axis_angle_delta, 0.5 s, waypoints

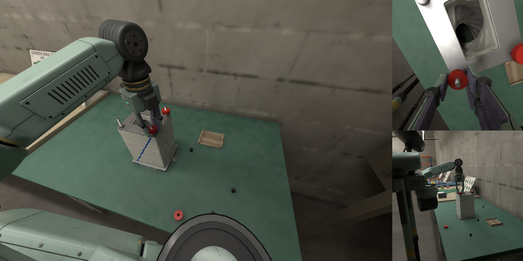R 508 254 249, 0 0 -100, 92 -39 0, 30. Base. Camera 233 23 571, 67 20 -71, 28 -96 0

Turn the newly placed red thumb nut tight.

position: 0.0 0.1 0.0; rotation: 0.00 0.00 -1.00 68.7; gripper: 0.0
base: 0.0 0.0 0.0
